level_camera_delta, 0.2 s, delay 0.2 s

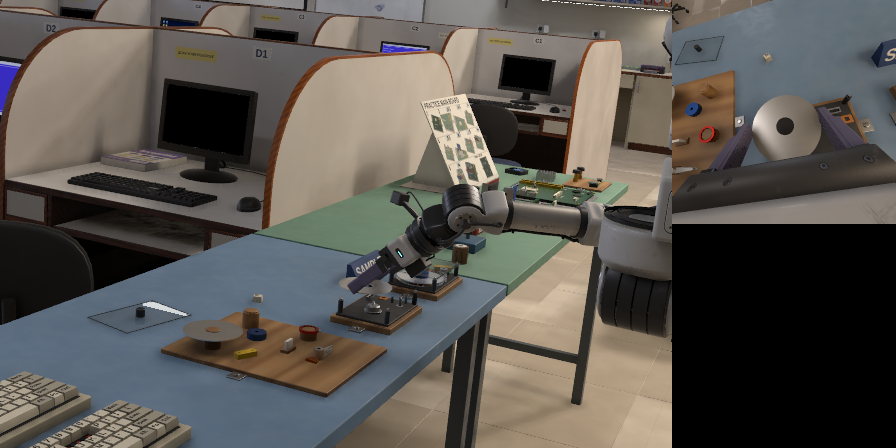R 98 498 1686, -64 70 31, 44 0 90, 91. Camera 578, 2 23 97, 100 -8 0

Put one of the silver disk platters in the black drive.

R521509509500500500495
